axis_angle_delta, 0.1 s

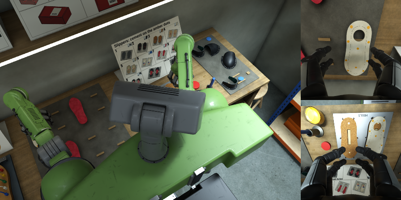R 441 -394 184, 0 -1 -100, 0 100 -1, 24, tips 18 -20 147, 18 20 146, -18 20 147, -18 -20 147. L 634 303 69, 0 0 -100, -1 100 0, 96, tips 19 56 146, 18 -56 147, -18 -56 146, -18 57 147. Base. Camera -148 118 1192, 47 -28 -84, -51 -86 0

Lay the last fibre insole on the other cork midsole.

right position: 0.0 -0.2 -0.1; rotation: 1.00 0.06 -0.04 0.2; gripper: 2.4; thumb: 0.0 0.0 0.0; index: 0.0 0.0 0.0; middle: 0.0 0.0 0.0; ring: 0.0 0.0 0.0
left position: 0.0 -0.1 0.1; rotation: 1.00 0.01 -0.06 0.2; gripper: 9.7; thumb: 0.0 0.1 0.0; index: 0.0 0.0 0.0; middle: 0.0 0.0 0.0; ring: 0.0 0.0 0.0
base: 0.2 2.1 0.0
